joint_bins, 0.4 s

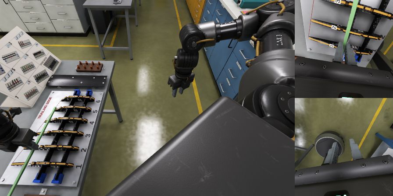R joints 99 73 -116 124 -74 -7 -30, 366 -451 971, 0 0 -100, -19 -98 0, 32. L joints 94 22 -112 93 -69 3 -61, 540 184 958, 0 0 -100, -66 -76 1, 7. Torso joints 828. Base. Camera 109 -47 1517, 47 -39 -79, -63 -78 0

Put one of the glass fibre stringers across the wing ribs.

127 128 128 127 130 127 127 73 122 77 134 87 123 137 141 1 130 128 128 128
